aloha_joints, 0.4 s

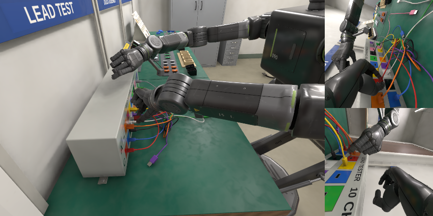R joints 86 13 -79 60 127 -13 -106, 728 85 194, 84 33 -42, -17 91 37, 6, tips 17 32 106, 18 62 108, 6 43 74, -10 40 66, -21 39 59. L joints 97 49 -100 85 122 -29 -81, 637 178 97, 58 -9 -81, -5 99 -15, 2, tips 17 -35 124, 16 -59 125, 7 -45 62, -10 -43 56, -22 -41 51. Torso joints 222. Base. Camera 572 622 431, -2 -83 -56, -100 4 -2
[1.694, 0.853, -1.743, 1.475, 2.136, -0.513, -1.418, 0.02, 0.017, -0.035, 0.124, 0.016, -0.059, 0.125, 0.007, -0.045, 0.062, -0.010, -0.043, 0.056, -0.022, -0.041, 0.051, 1.507, 0.235, -1.386, 1.043, 2.216, -0.229, -1.853, 0.07, 0.017, 0.032, 0.106, 0.018, 0.062, 0.108, 0.006, 0.043, 0.074, -0.010, 0.040, 0.066, -0.021, 0.039, 0.059, 0.222, 0.000, 0.000, 0.000]

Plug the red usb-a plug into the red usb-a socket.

[1.696, 0.851, -1.745, 1.476, 2.134, -0.511, -1.414, 0.00, 0.018, -0.063, 0.112, 0.021, -0.033, 0.112, 0.007, -0.045, 0.062, -0.010, -0.043, 0.055, -0.021, -0.041, 0.051, 1.507, 0.238, -1.386, 1.046, 2.216, -0.229, -1.851, 0.06, 0.017, 0.031, 0.107, 0.018, 0.062, 0.108, 0.006, 0.043, 0.073, -0.010, 0.040, 0.066, -0.021, 0.039, 0.059, 0.222, 0.000, 0.000, 0.000]
